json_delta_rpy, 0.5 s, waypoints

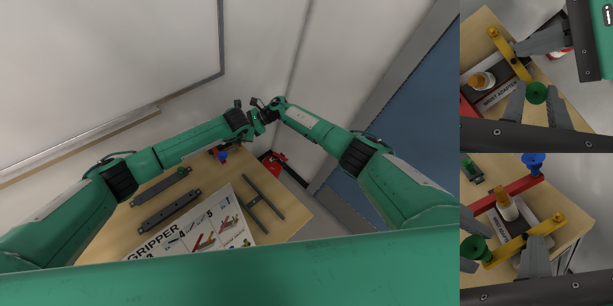R 706 -99 56, -1 80 -61, 100 3 3, 0. L 643 -102 87, 40 -15 -91, -31 -95 2, 26. Base. Camera 120 -8 743, 57 -6 -82, -10 -99 0

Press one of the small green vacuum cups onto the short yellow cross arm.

{"right": {"position": {"x": -5.4, "y": -1.7, "z": -27.7}, "rotation": {"roll": -2.8, "pitch": 1.0, "yaw": 0.1}}, "left": {"position": {"x": 1.6, "y": -0.5, "z": -15.1}, "rotation": {"roll": 0.0, "pitch": 0.1, "yaw": 0.0}, "grip": 0.14}}
